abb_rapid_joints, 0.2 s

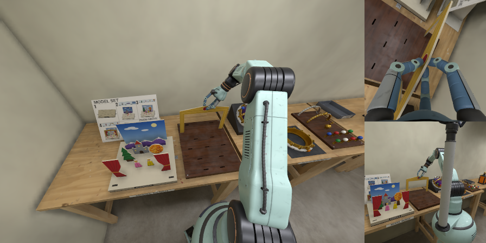R joints 34 41 68 34 80 -30, 553 -214 218, 16 52 -84, 97 -26 3, 11, tips 0 -13 147, 11 7 147, -13 7 147. Torso joints 319. Base. Camera 44 178 700, 65 -28 -70, -39 -92 0
MoveAbsJ [34.1,41.5,68.4,34.4,79.7,-30.1], vmax, fine, tool0;
g_MoveTo 10.9;
Set_thumb [0.0,-13.1,147.0];
Set_index [11.0,6.8,147.3];
Set_middle [-12.6,6.9,146.7];
Set_torso [319.1];
Set_base [0.0,0.0,0.0];

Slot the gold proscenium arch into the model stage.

MoveAbsJ [34.0,41.8,68.8,34.4,78.9,-30.5], vmax, fine, tool0;
g_MoveTo 0.0;
Set_thumb [0.0,-11.1,147.0];
Set_index [6.0,2.8,146.3];
Set_middle [-7.6,4.9,146.7];
Set_base [-0.1,0.1,0.0];
